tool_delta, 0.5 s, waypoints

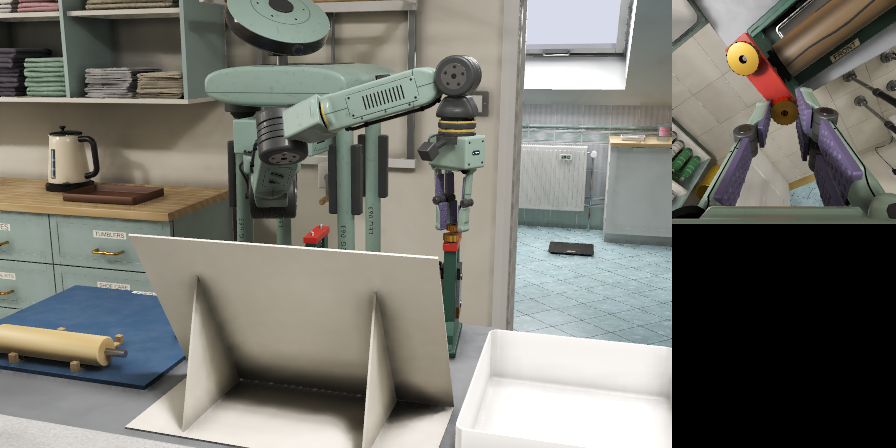R 204 281 1273, 0 100 0, -65 0 76, 25. Base. Camera 1358, 0 22 98, 100 1 0

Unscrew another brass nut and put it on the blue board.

R500500499500499368497 B500500500
